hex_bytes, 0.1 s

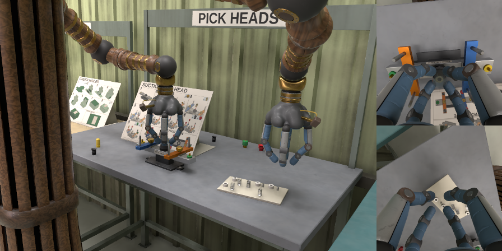R 307 369 998, 0 100 0, -94 0 35, 32, tips 0 -26 179, 27 0 179, 0 26 179, -26 0 179. L -81 406 1272, 0 100 0, -100 0 -3, 29, tips 0 24 179, 23 0 179, 0 -25 179, -26 0 177. Base. Camera 507, 1 26 96, 100 -3 0

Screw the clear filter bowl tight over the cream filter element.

800800800800800800D618008008008008008008008008008008008008008008007FE801873EDF800800800800800800800800800800800800800800800
